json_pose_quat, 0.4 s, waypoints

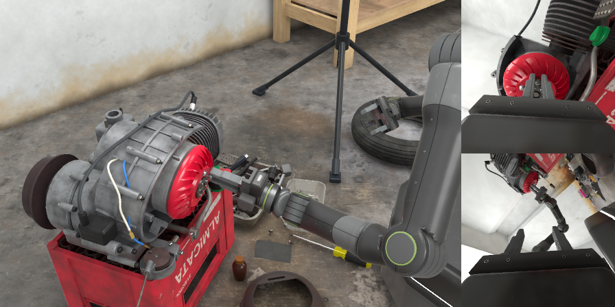R 456 -36 315, -21 95 23, -67 3 -74, 58. L 436 549 410, 85 48 19, 26 -8 -96, 12. Camera -333 1043 1117, 67 -47 -58, -60 -80 -4
{"right": {"position": [0.456, -0.036, 0.315], "rotation": [0.701, -0.602, 0.150, 0.352], "gripper": 0.058}, "left": {"position": [0.436, 0.549, 0.410], "rotation": [0.625, -0.578, 0.263, -0.454], "gripper": 0.012}}

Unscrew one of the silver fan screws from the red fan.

{"left": {"position": [0.434, 0.551, 0.414], "rotation": [0.469, -0.629, 0.085, -0.614], "gripper": 0.027}}
